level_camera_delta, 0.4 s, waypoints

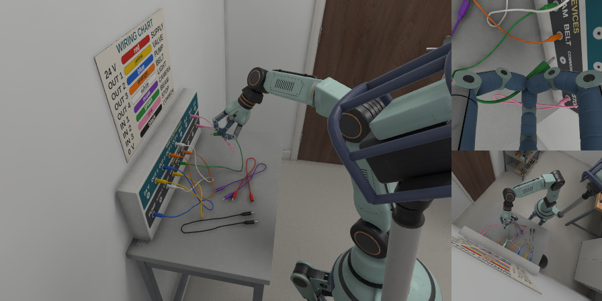R -27 656 876, -55 84 -3, -49 -29 82, 2, tips 0 -8 132, 8 5 128, -6 7 133. Base. Camera 829, -1 64 77, 100 2 0

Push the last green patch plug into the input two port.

R426509564498536504498t500506496i499500500m508491493 B500500500
